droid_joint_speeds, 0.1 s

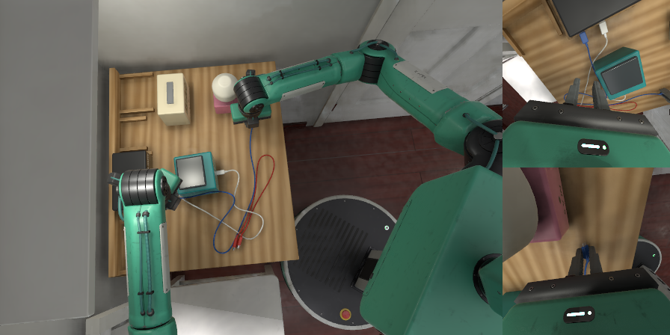R joints 55 33 -60 96 61 -101 102, 596 -174 20, 0 -1 -100, -76 -65 0, 12. L joints 82 32 -76 89 82 -98 57, 646 155 159, 1 0 -100, 2 -100 0, 25. Torso joints 561. Base. Camera 415 134 977, 11 -19 -98, -87 -50 0

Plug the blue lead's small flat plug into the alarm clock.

[0.06, -0.01, -0.10, 0.01, 0.03, 0.05, -0.64, 0.97, 0.00, 0.00, 0.00, 0.00, 0.00, 0.00, 0.00, 0.77, 0.000, 0.000, 0.000, 0.00]
